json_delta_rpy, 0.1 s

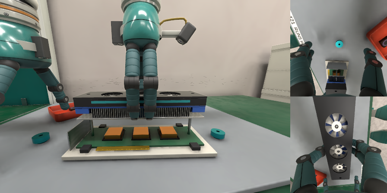R 373 0 87, 1 0 -100, -100 0 -1, 49, tips 0 -34 145, 12 32 147, -12 32 146. L 373 196 65, 0 0 -100, 100 1 0, 126, tips 0 75 146, 12 -74 147, -12 -74 147. Base. Camera 188 -2 139, 98 -2 -20, -2 -100 0

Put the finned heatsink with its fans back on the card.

{"right": {"position": {"x": 0.1, "y": -0.1, "z": -2.5}, "grip": 0.27}}
